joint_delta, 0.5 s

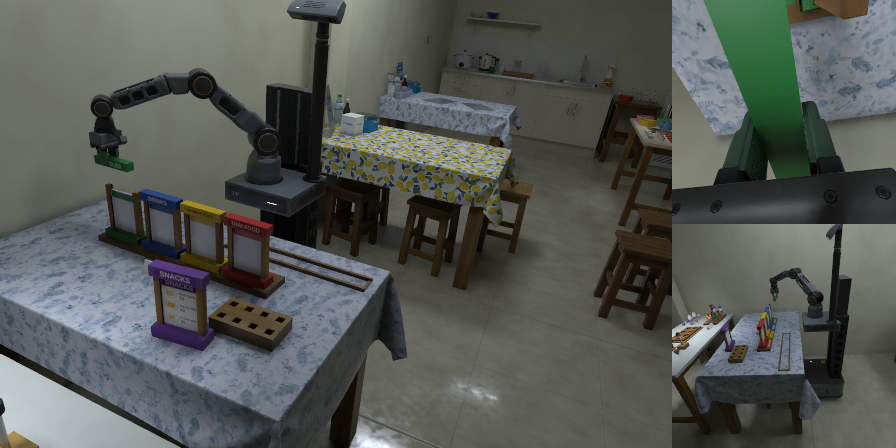R joints 42 42 68 0 70 -132, 479 -377 267, 0 0 -100, 100 1 0, 32. Torso joints 553. Base. Camera 1617 1017 839, -83 -36 -42, -43 90 8

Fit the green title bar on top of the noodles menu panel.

R390556408502536609468 B500500500
